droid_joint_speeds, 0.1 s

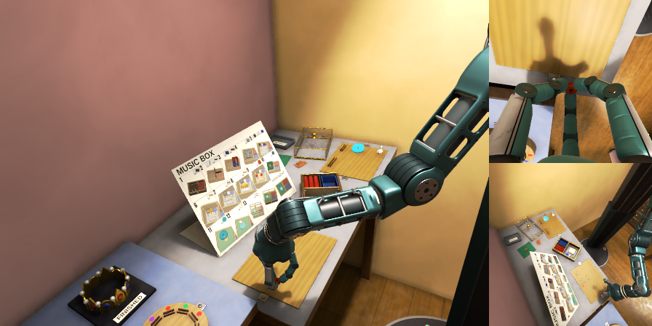R joints 2 29 61 -37 -74 -110, 565 -83 61, 0 0 -100, -39 92 0, 11, tips 0 -13 152, 12 7 152, -12 7 152. Torso joints 799. Base. Camera 727 496 734, -17 -86 -48, -96 25 -10

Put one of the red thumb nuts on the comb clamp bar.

[0.11, -0.18, 0.40, 0.05, -0.16, -0.15, 1.00, 0.000, 0.000, 0.000, 0.000, 0.000, 0.000, 0.000, 0.000, 0.000, 0.000, 0.000, 0.000, 0.00]
